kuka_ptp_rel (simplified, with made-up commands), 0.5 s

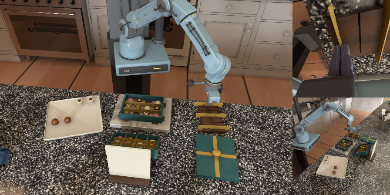R joints -24 50 8 79 -24 61 -63, 597 292 39, 0 0 -100, 99 -17 0, 1. Torso joints 577. Base. Camera 1369 -103 761, -75 11 -65, 14 99 0

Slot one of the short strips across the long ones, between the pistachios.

PTP_REL {A1 0.27, A2 -2.82, A3 -0.28, A4 -0.42, A5 -0.31, A6 3.81, A7 -0.23}
GRIP(0.0)
